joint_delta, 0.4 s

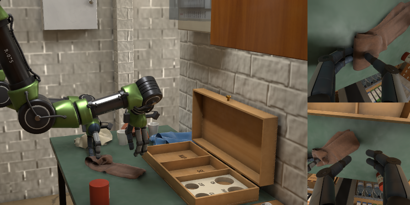R joints 1 12 91 46 -107 92, 521 -141 117, -2 8 -100, 17 -98 -9, 34, tips 0 -26 145, 12 25 147, -12 25 147. L joints 3 -3 85 67 -89 82, 434 77 26, 0 -46 -89, 2 -89 46, 26, tips 0 22 146, 12 -21 147, -12 -21 147. Torso joints 711. Base. Camera 109 -1396 586, 35 91 -23, 93 -36 0

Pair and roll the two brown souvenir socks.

R500500500500500500499t500500500i500500500m500500500 L493501492501509496485t500492500i500508500m500508500 B500500500
